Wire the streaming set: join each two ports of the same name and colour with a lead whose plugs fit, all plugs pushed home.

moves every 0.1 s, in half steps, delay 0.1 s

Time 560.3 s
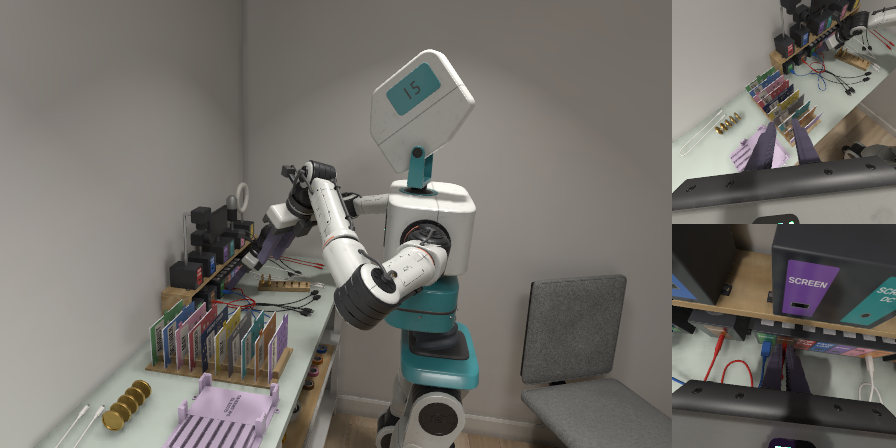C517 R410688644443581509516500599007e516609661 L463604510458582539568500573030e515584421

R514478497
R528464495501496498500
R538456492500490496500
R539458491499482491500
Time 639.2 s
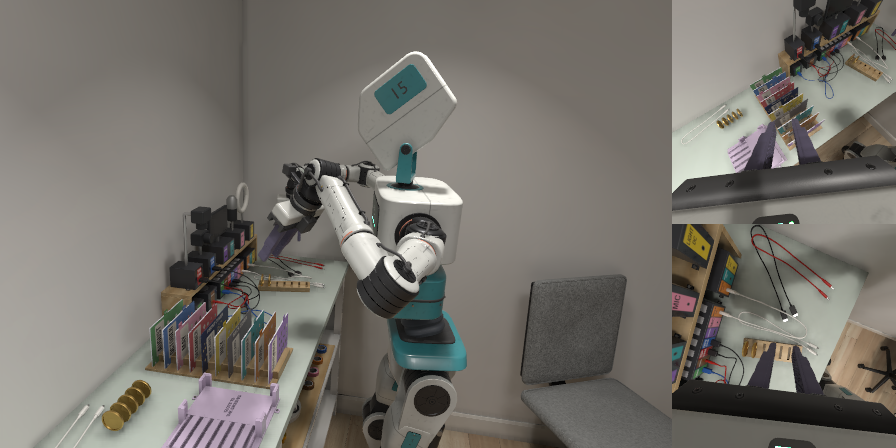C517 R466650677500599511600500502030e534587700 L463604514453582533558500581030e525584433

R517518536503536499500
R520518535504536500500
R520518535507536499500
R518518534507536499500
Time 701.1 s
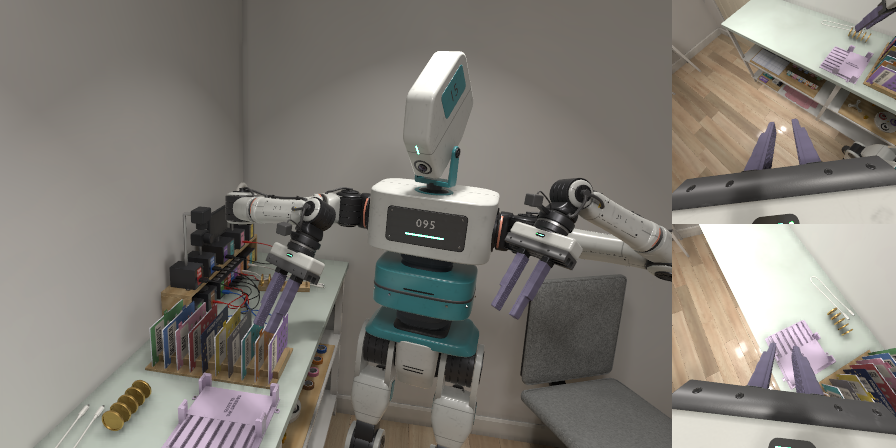C517 R469629469463585462428500570029e440585549 L588604454453582467442500582030e683583485

B498500546
R499500502 B498500540
L497500501 B498500534
R497500501 B499500527
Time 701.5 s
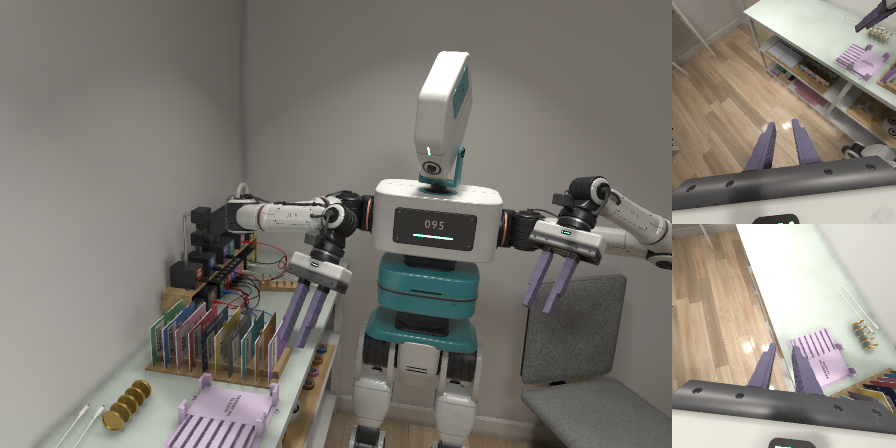C517 R484629456469585457419500559029e445585531 L603604458458582460431500573030e695583503

B499500519
B500500512
R499500502 L498500499
B506500501
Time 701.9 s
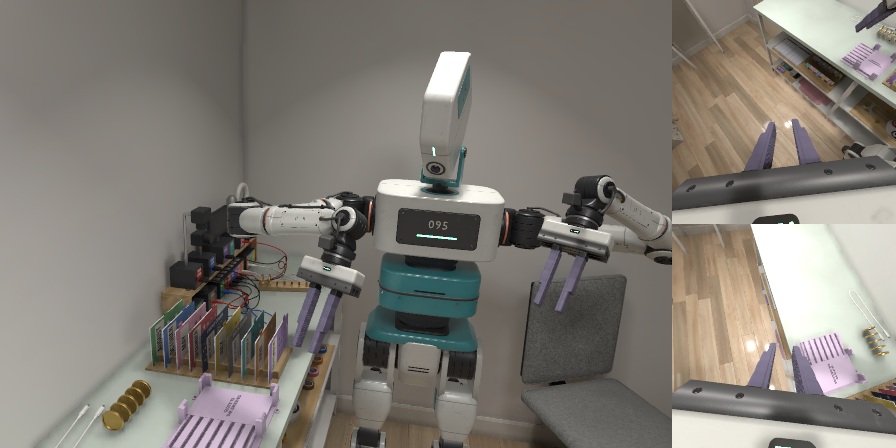C517 R490629452471585456416500555029e448585523 L609604460460582458428500569030e699583511

R498502499 B517500500
B530500500
B542500501
B551500501
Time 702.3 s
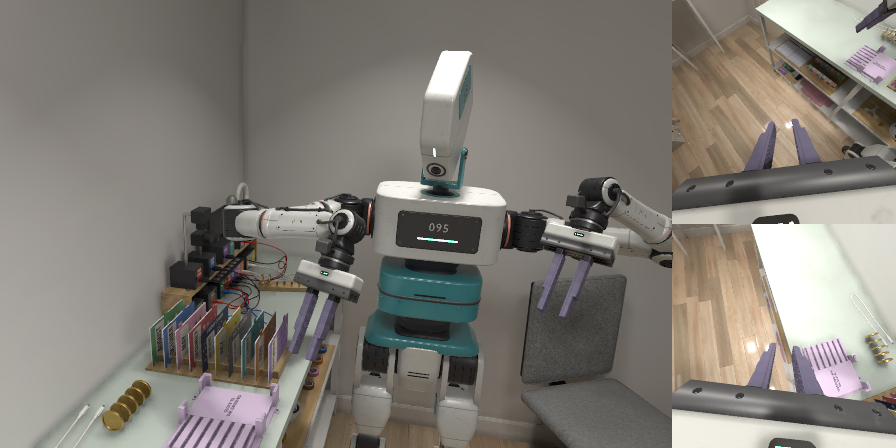C517 R488629443471585455416500555029e446585516 L607604451460582458428500569030e698583504

B558500501
B561500501
B561500501
B558500501
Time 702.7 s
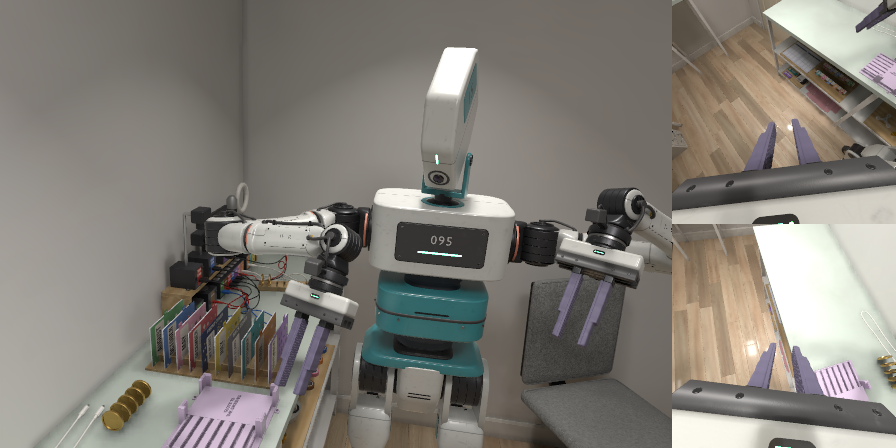C517 R484630414471585456416500554029e442585485 L603604422461582458427500569030e693583473

B553500500
B545500500
B534500501
B522500501
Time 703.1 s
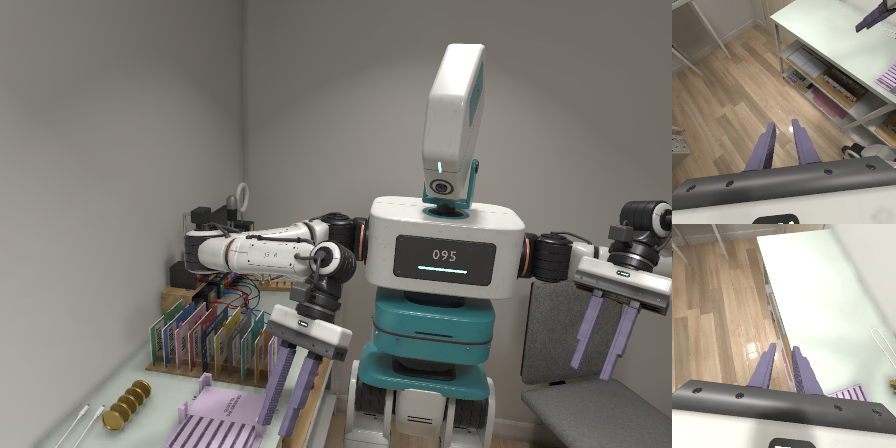C517 R481630395471585456416500554029e439585468 L601605403461582458427500569030e690583456

hold
hold
hold
hold
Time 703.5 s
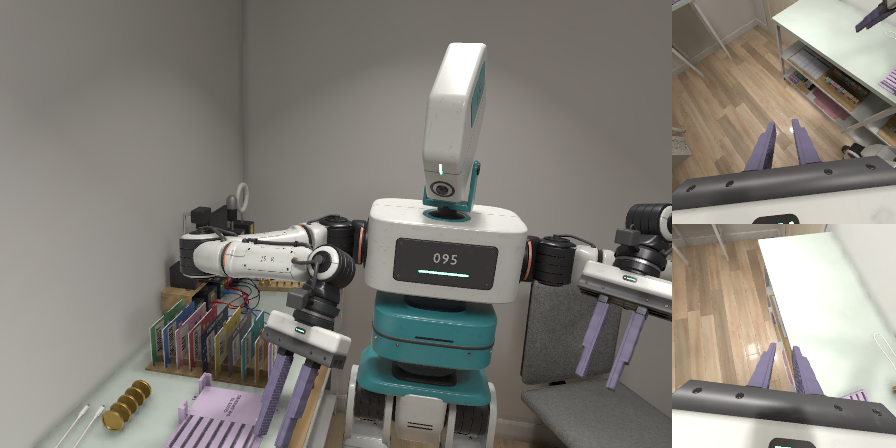C517 R481629392471585456416500554029e439585462 L600604400461582458427500569030e690583451

hold
hold
hold
R484504502500504500500
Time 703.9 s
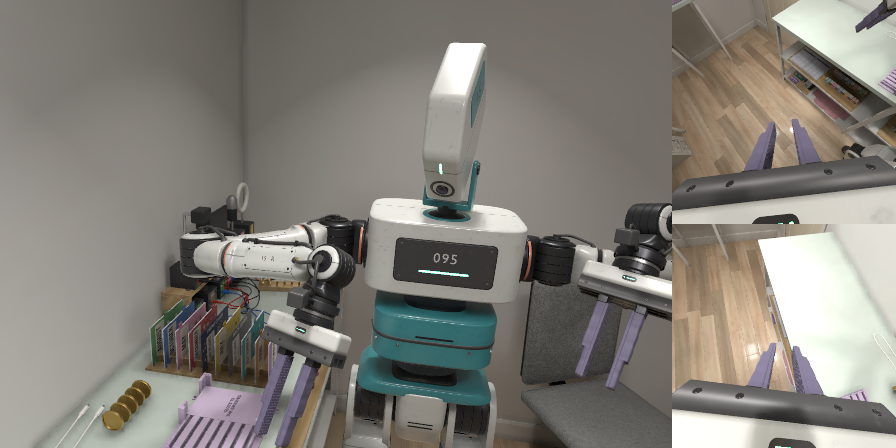C517 R481629392471585456416500554029e439585462 L600604400461582458427500569030e690583451

R465510505501508498495
R437520510503516499500
R416526514503522499491
R404530515501524498500
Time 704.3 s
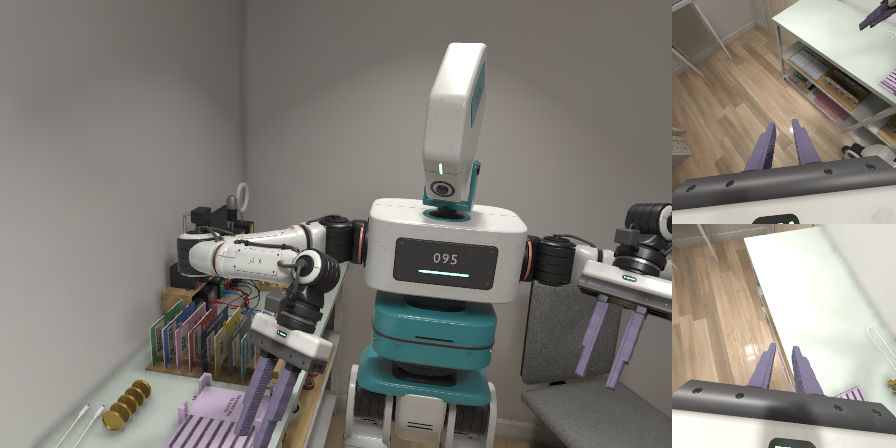C517 R471633393468586459421500562026e436587466 L600604400461582458427500569030e690583451

R402530515501524498497
R402532515503524499500
R402534515503526499500e482504542
R402536515501526498500e484500541
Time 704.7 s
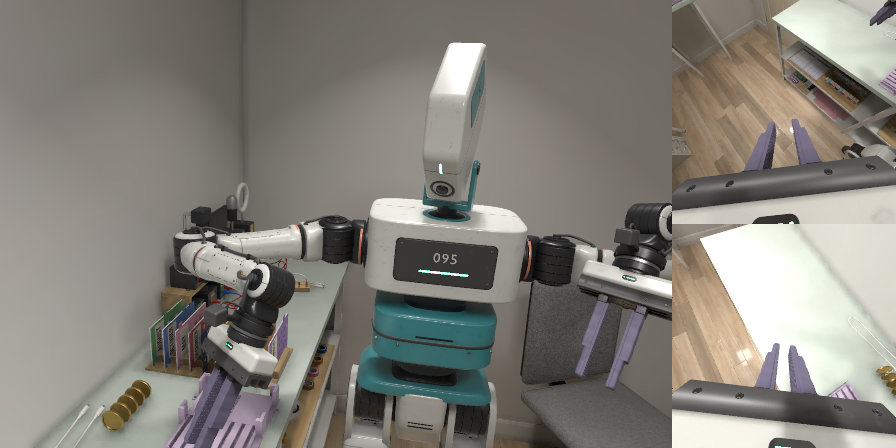C517 R446641397462587468436500577017e430590480 L600604400461582458427500569030e690583451

R402534515500526500500
R403536517500526500500
R404538515499524502500
R404538515499524502500
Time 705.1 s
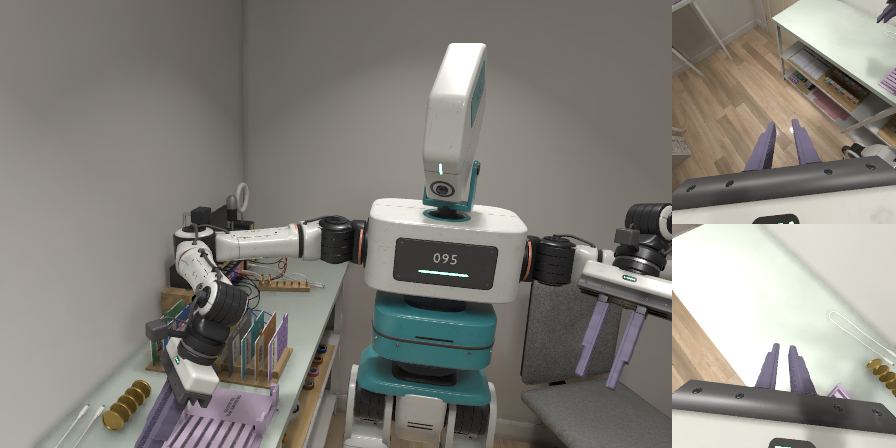C517 R427648400457587475450500587017e428591485 L600604400461582458427500569030e690583451

R405540514499526502500
R405540514498526504500
R407542514498524504500
R409544515498524504500
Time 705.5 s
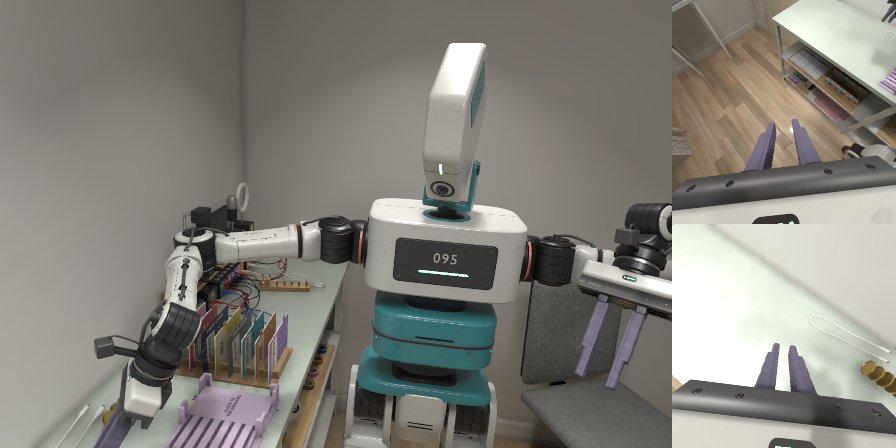C517 R406657403452586484468500595017e427593488 L600604400461582458427500569030e690583451

R409548515498524506500e503508488
R410550516498526506500
R414550513498526506500
R416556512499524506500
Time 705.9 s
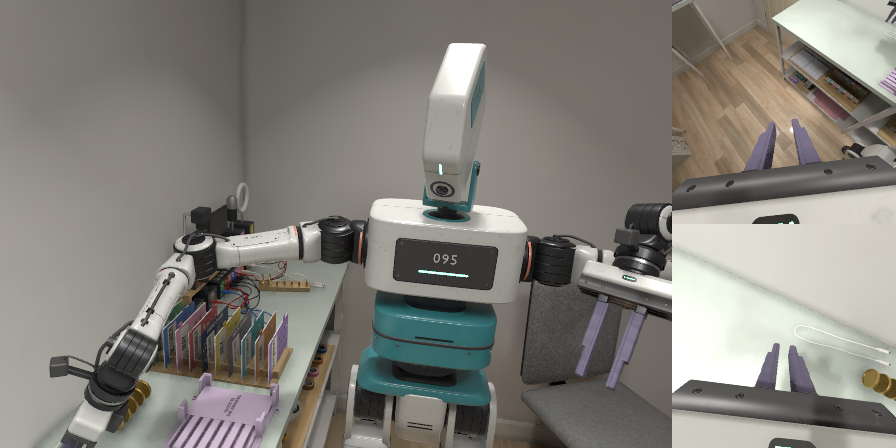C517 R386668407447585493487500599017e428596486 L600604400461582458427500569030e690583451

R420560514499522506500
R427564512499516506500
R436564507498510504500
R455552504499506502500
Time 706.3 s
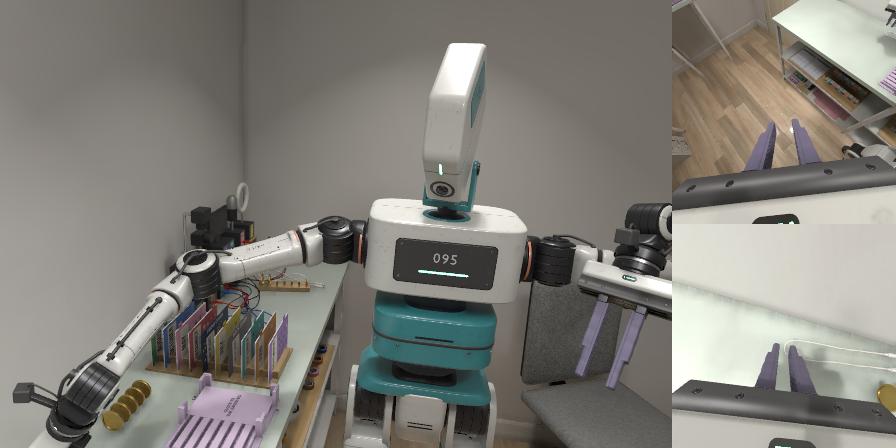C517 R368681410443582501502500600017e432602477 L600604400461582458427500569030e690583451

R475536502
R490518498
hold
R501500498
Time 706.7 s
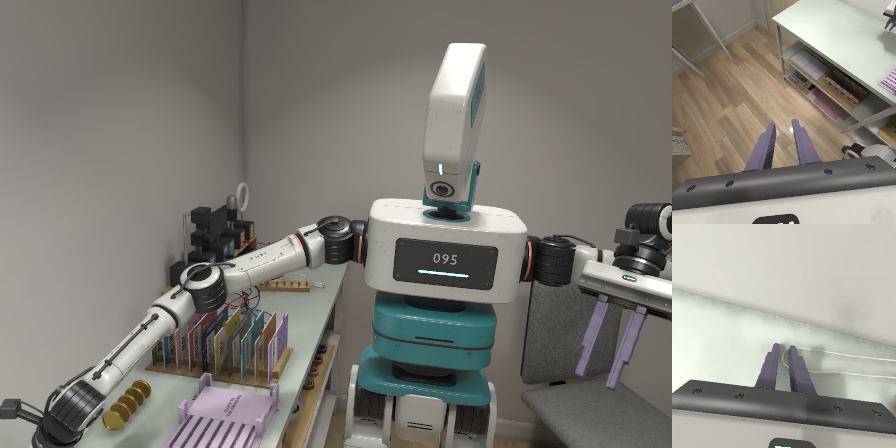C517 R363688411443582502504500600017e436607471 L600604400461582458427500569030e690583451

hold
hold
R500504500500498500500
R500508500500496500500
R500512500500496500500
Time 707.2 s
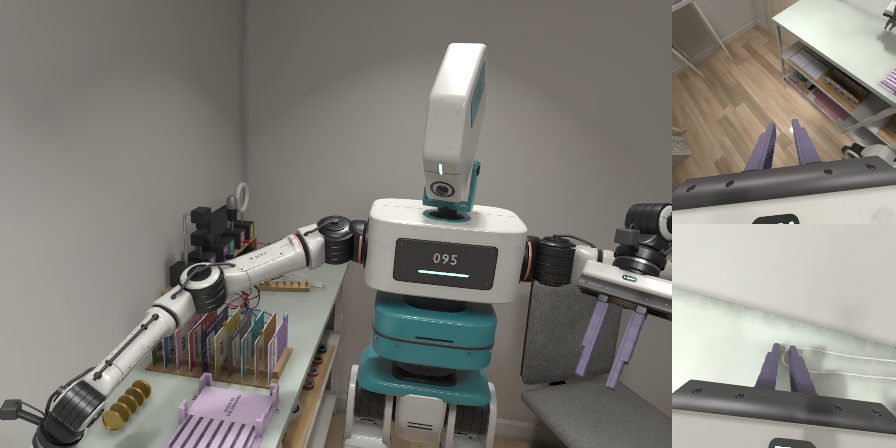C517 R363688410443582502503500600017e435607471 L600604400461582458427500569030e690583451

R501512503500496500500
R502510501
R500506500
R500506500
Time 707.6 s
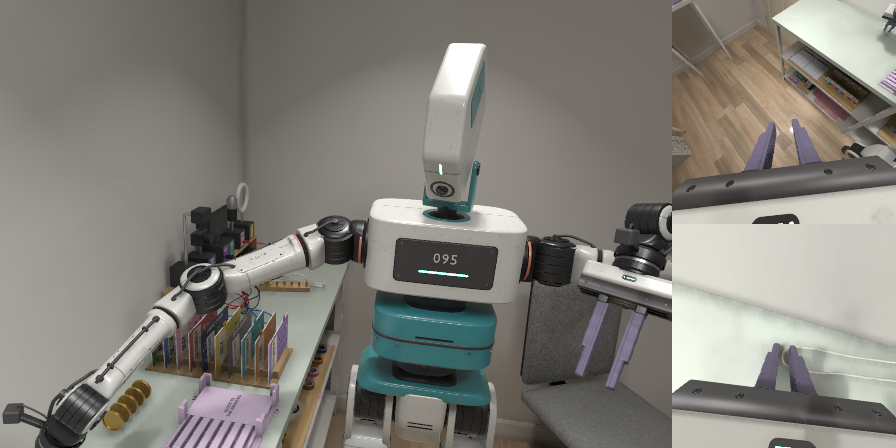C517 R363691411443582500500500600017e435608472 L600604400461582458427500569030e690583451

R500508500
R500508500
R500506500
R500506500
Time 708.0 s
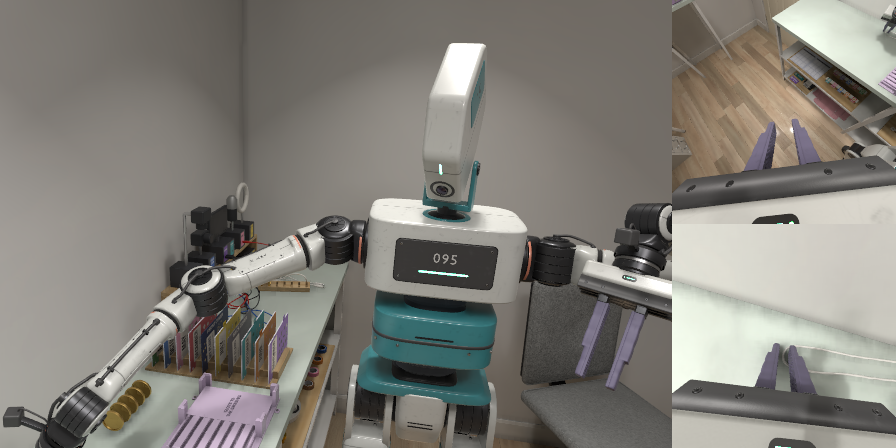C517 R363692411443582500501500600017e436609472 L600604400461582458427500569030e690583451

R500506500
R500506500
R500508500
R500512500
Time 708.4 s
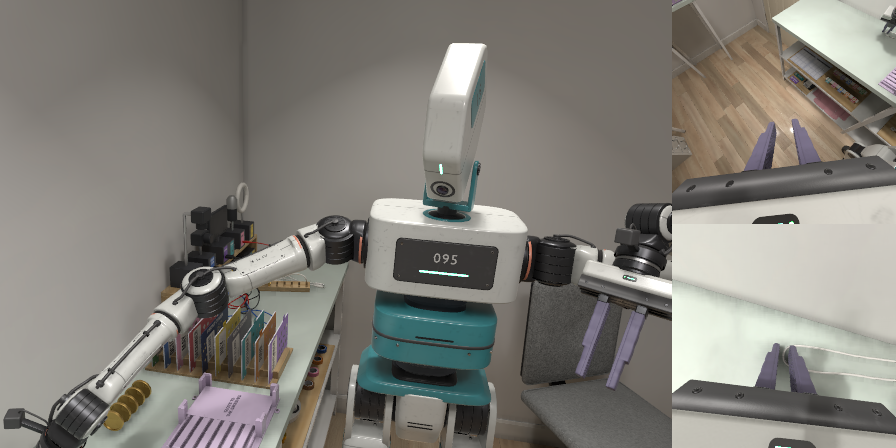C517 R363693411443582500501500600017e436610471 L600604400461582458427500569030e690583451

R500502500
hold
hold
hold
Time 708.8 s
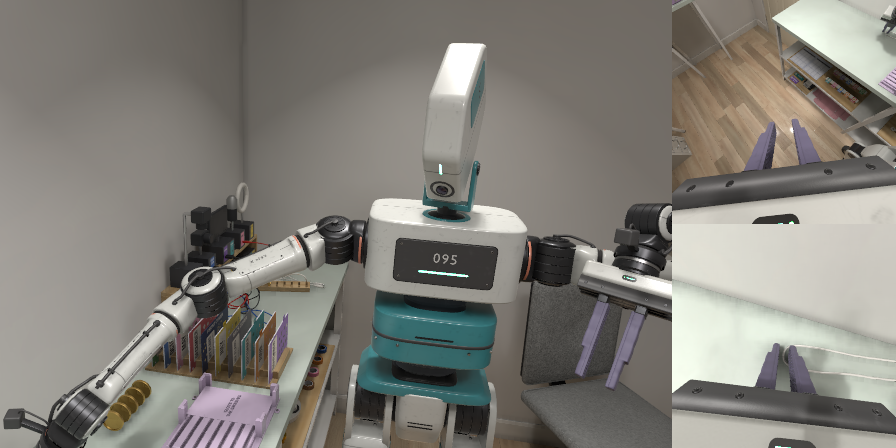C517 R363693411443582500501500600017e436610471 L600604400461582458427500569030e690583451

hold
hold
R499502502500500500494
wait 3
R500500500500500500497
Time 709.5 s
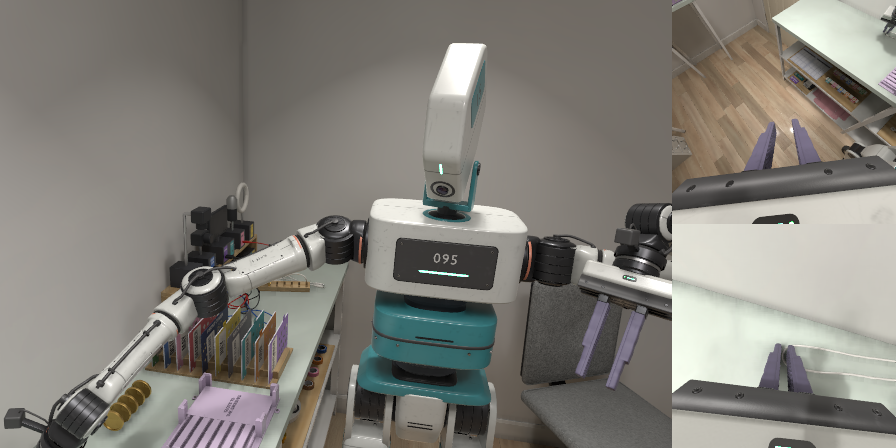C517 R363693411443582500501500600011e436610471 L600604400461582458427500569030e690583451

hold
R500500500500500500497
hold
R498498499
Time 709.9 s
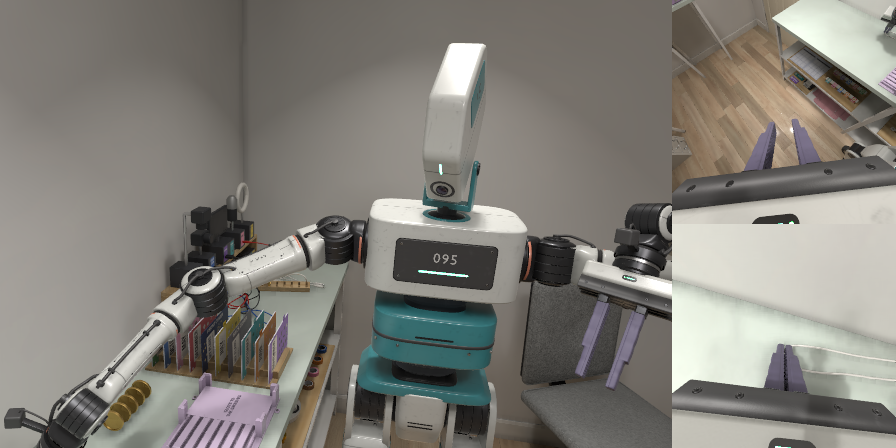C517 R363693411443582500501500600002e436610472 L600604400461582458427500569030e690583451

R498490499
R501476498500500500497
R502460501
R502446501
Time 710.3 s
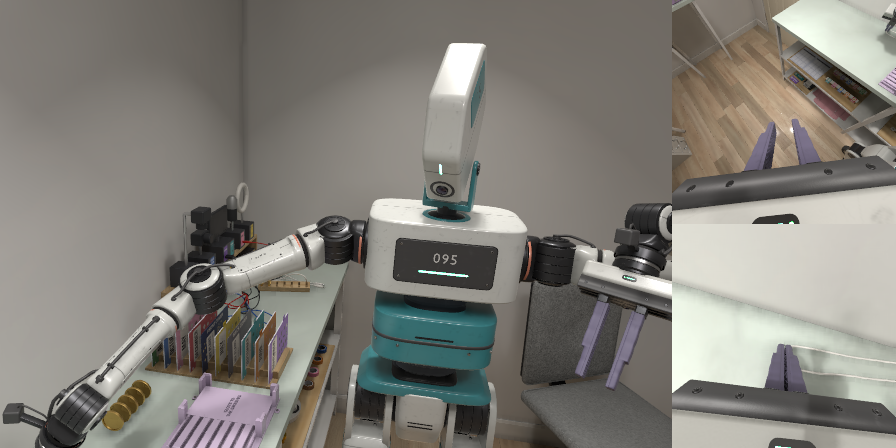C517 R363689411443582500501500600002e435608472 L600604400461582458427500569030e690583451

R501436503500500500504
R503430503
R502426505
R502426505
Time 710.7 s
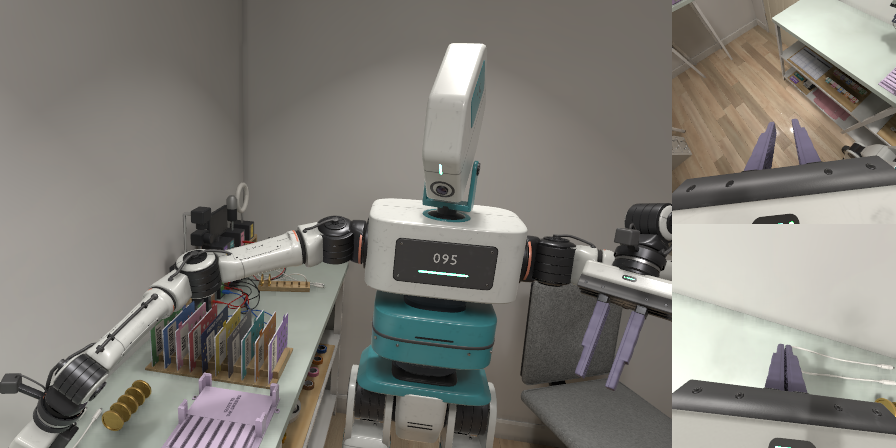C517 R364675411442582500500500600002e431602478 L600604400461582458427500569030e690583451

R503426503
R505426504
R504424506499500502500e491472516
R504424506500500504500e493472512
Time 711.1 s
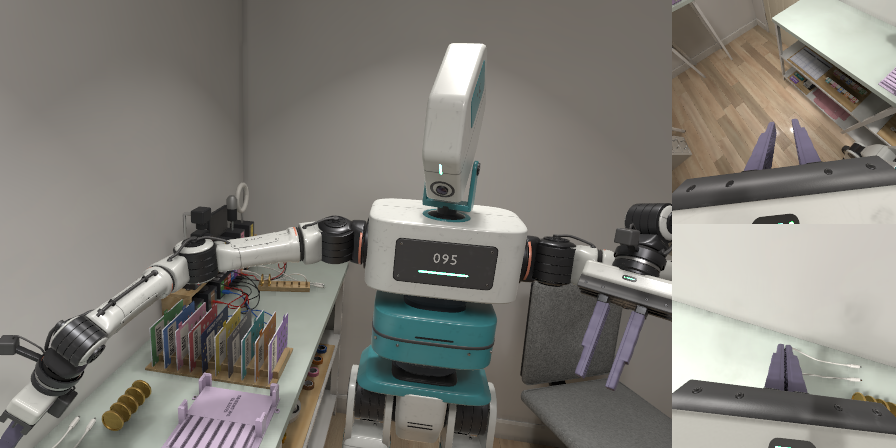C517 R365658412442582500500500600002e429597482 L600604400461582458427500569030e690583451

R504426506501500507500e494474513
R507426505501500509500e496484509
R508424506501500509500e495484511
R508424506500500511500
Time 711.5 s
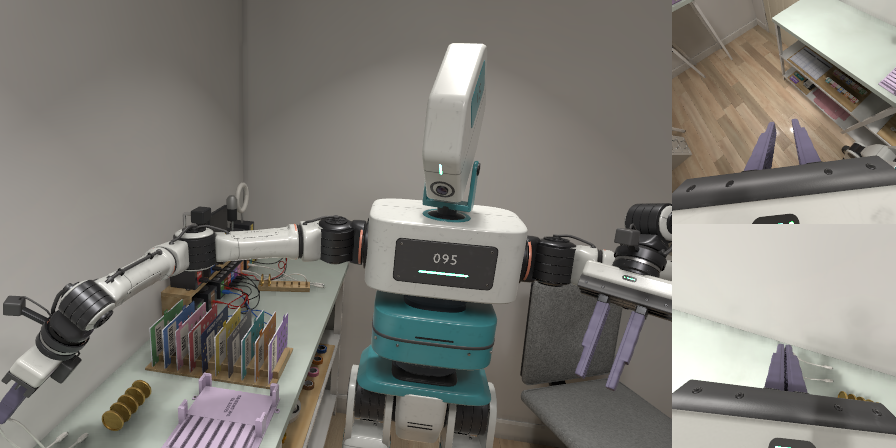C517 R366641414438578500500500600002e428591486 L600604400461582458427500569030e690583451

R508424506500500511500
R509426504502500512500
R512426503502498512500
R520428500500496511500
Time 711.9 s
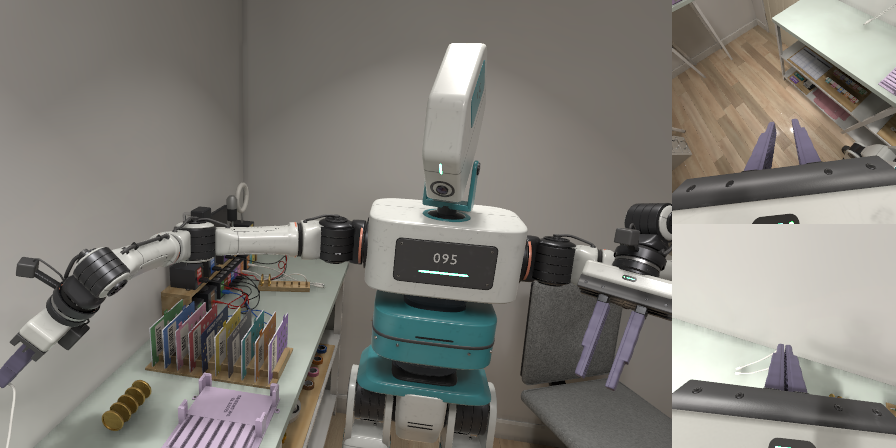C517 R368624414432573499499500600002e427588488 L600604400461582458427500569030e690583451

R528430497499492513500
R532432492499488513500
R532432492500486511500
R536434492500486511500
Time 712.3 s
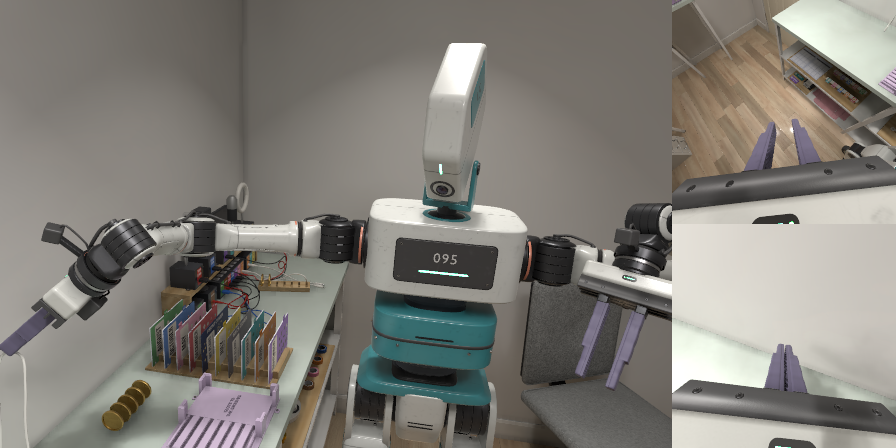C517 R374609413426567493492501600002e427586490 L600604400461582458427500569030e690583451

R543440490500486511500
R555448489499482508500
R568458488498476506500e498490514
R578468490498474504500e498490514
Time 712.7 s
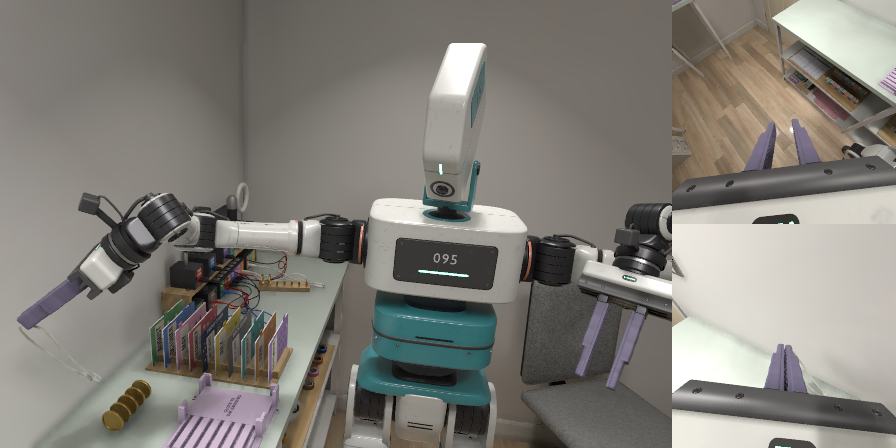C517 R385596411423561482478501598002e426584491 L600604400461582458427500569030e690583451

R583472490499474502500e498492514
R585472489499474502500
R585472489499472502500
R585472489499472502500
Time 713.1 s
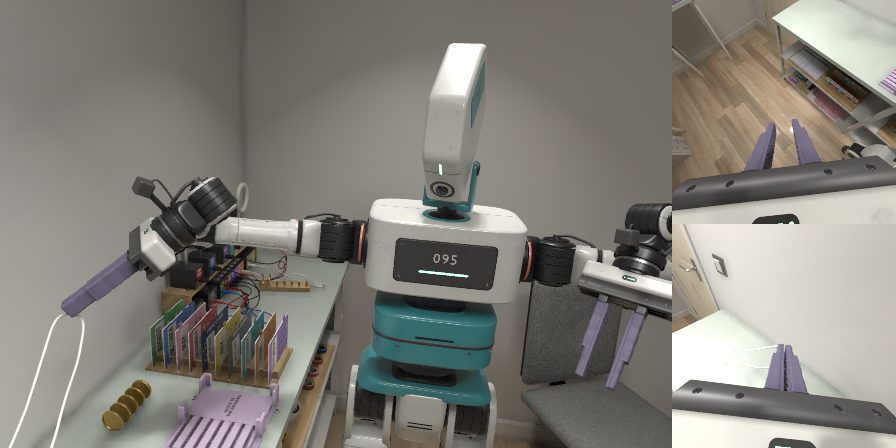C517 R404589409426558466459501591002e426582494 L600604400461582458427500569030e690583451

R585472489499472502500
R587472490499472502500
R587472490497474501500
R587472490497474501500
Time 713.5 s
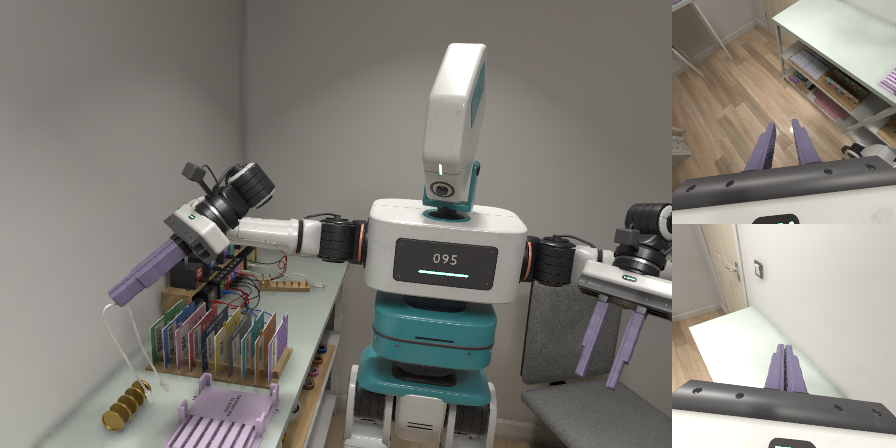C517 R423583407434557450440501580002e427581493 L600604400461582458427500569030e690583451

R587472490499472502500e504482485
R588472488499472502500e506480481
R590472488499472502500e508480475
R589472490498472504500e511478474
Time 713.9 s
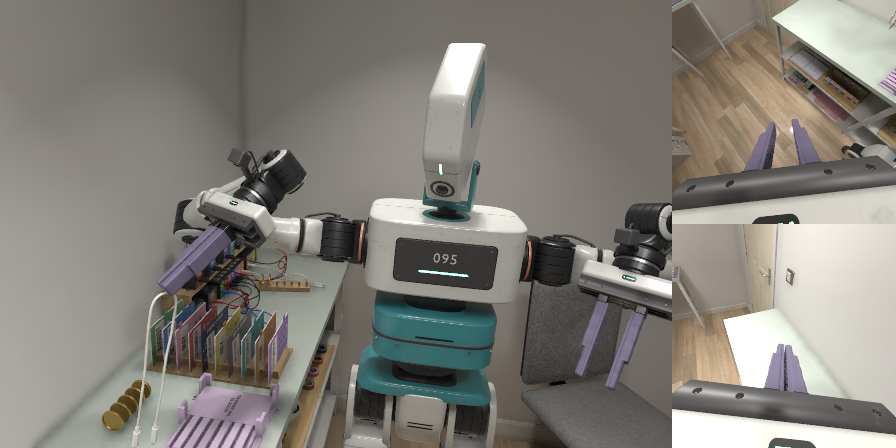C517 R443577405445555437425501566002e428577488 L600604400461582458427500569030e690583451

R585472491497474503500
R573476492497478501500
R553484494500484500500
R529492497500490500500
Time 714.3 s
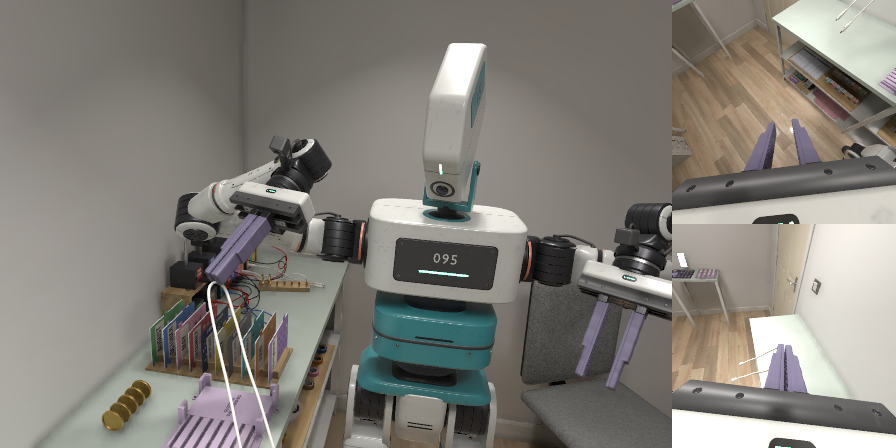C517 R460571403456553427414500551002e431572482 L600604400461582458427500569030e690583451

R512496498
R502498501500498500500
R500500500
hold
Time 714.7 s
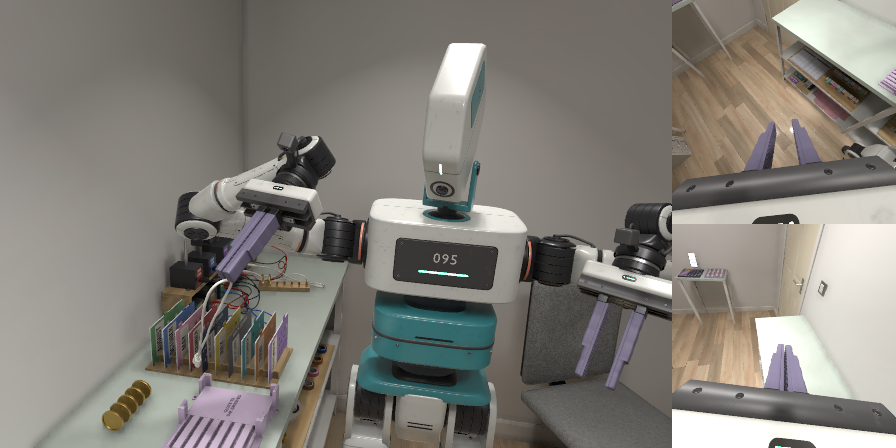C517 R462570403459553426413500548002e431571481 L600604400461582458427500569030e690583451

hold
hold
hold
hold
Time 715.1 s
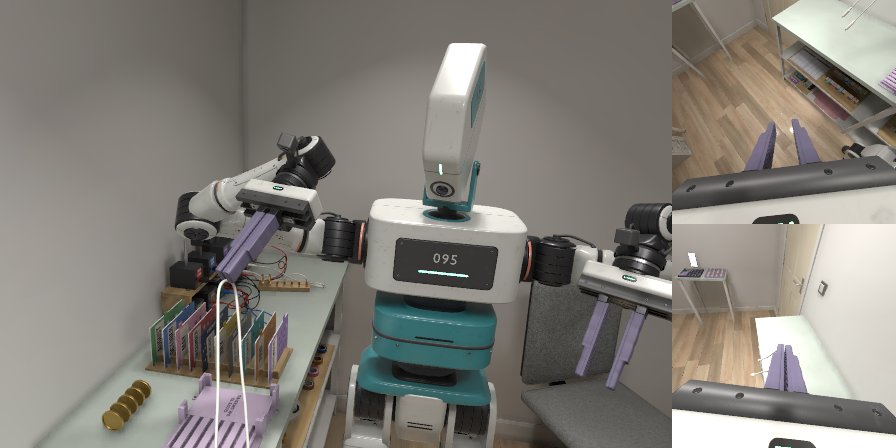C517 R463570403459553426413500548002e431572481 L600604400461582458427500569030e690583451

hold
hold
hold
hold
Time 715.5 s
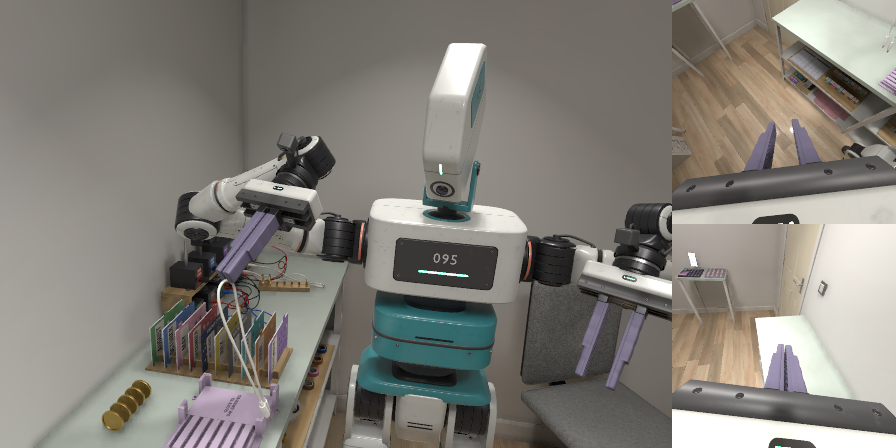C517 R463570403459553426413500549002e431572481 L600604400461582458427500569030e690583451

hold
hold
hold
hold
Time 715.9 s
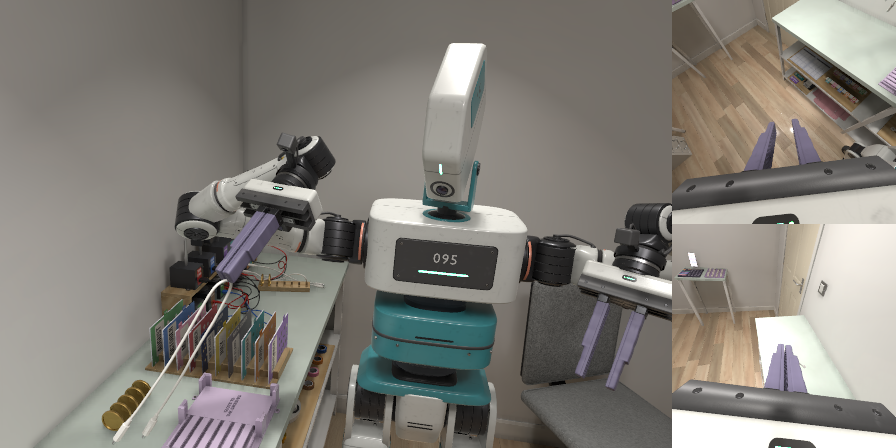C517 R462570403459553426413500549002e431572481 L600604400461582458427500569030e690583451

hold
hold
hold
hold
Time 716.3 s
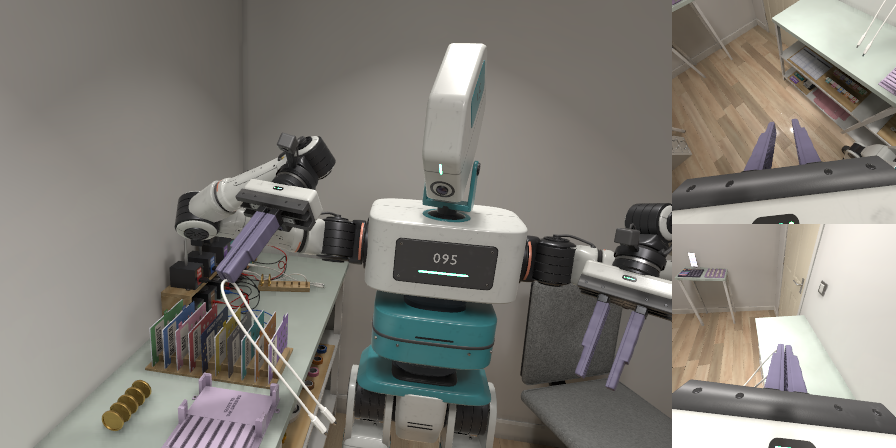C517 R463570403459553426413500548002e431572481 L600604400461582458427500569030e690583451

hold
hold
hold
hold
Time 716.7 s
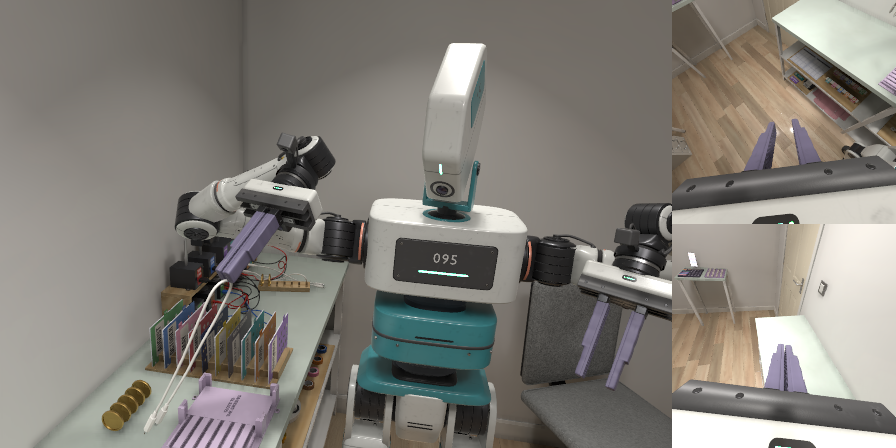C517 R462570403459553426413500549002e431572481 L600604400461582458427500569030e690583451

hold
hold
hold
hold
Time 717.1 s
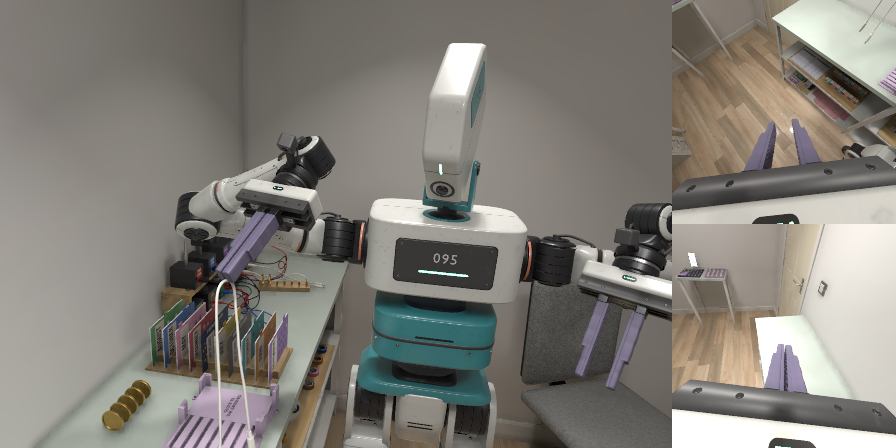C517 R463570403459553426413500549002e431572481 L600604400461582458427500569030e690583451

hold
hold
hold
hold
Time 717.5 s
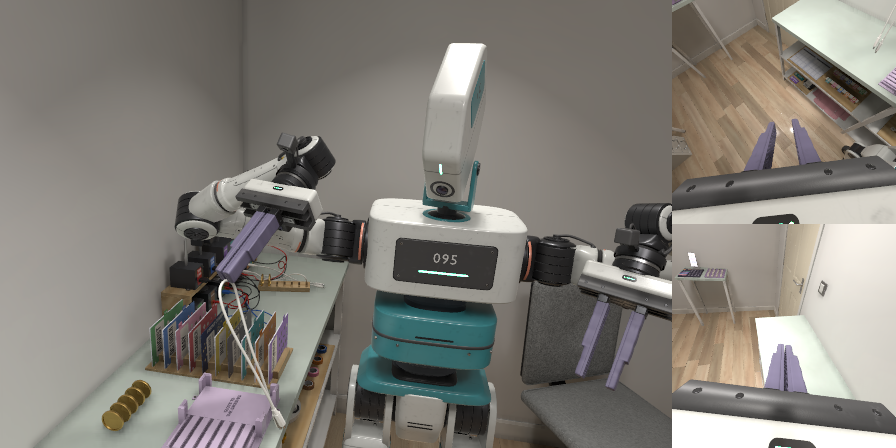C517 R463570403459553426413500549002e431572481 L600604400461582458427500569030e690583451

hold
hold
hold
hold
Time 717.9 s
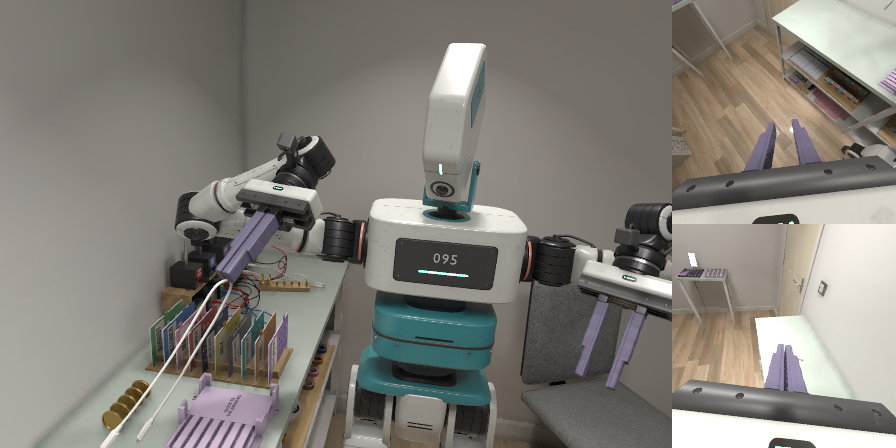C517 R462570403459553426413500549002e431572481 L600604400461582458427500569030e690583451

hold
hold
hold
hold
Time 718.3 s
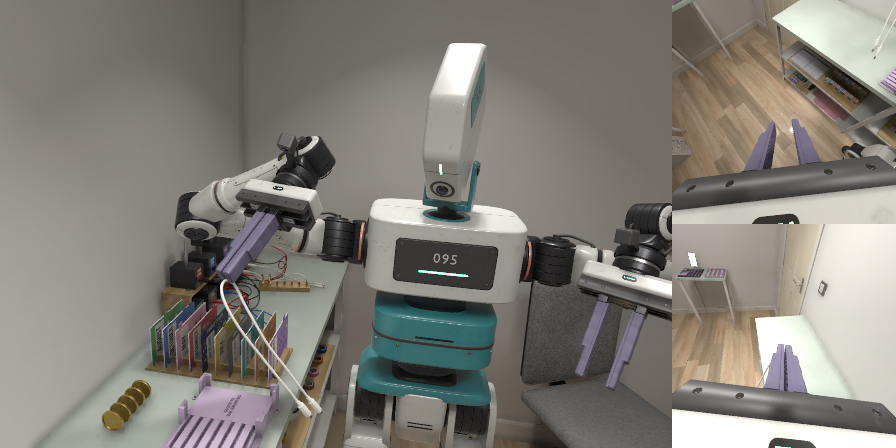C517 R463570403459553426413500549002e431572481 L600604400461582458427500569030e690583451

hold
hold
hold
hold
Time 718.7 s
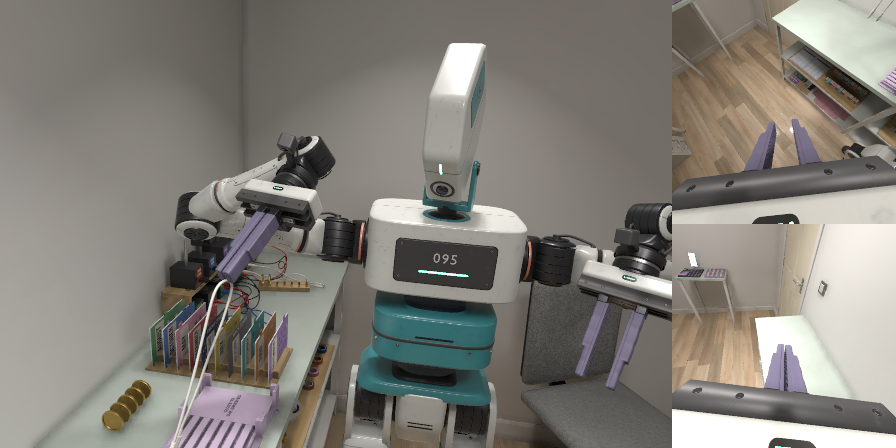C517 R463570403459553426413500549002e431572481 L600604400461582458427500569030e690583451

hold
hold
hold
hold
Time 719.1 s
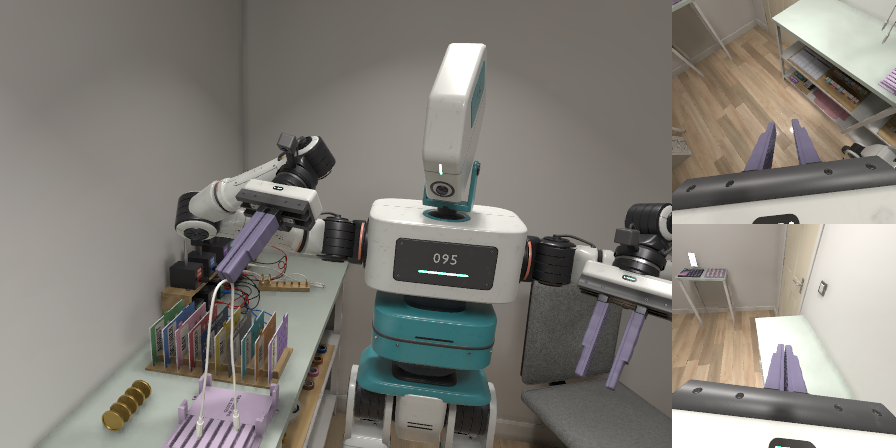C517 R463570403459553426413500549002e431572481 L600604400461582458427500569030e690583451

hold
hold
B499500500
B492500500
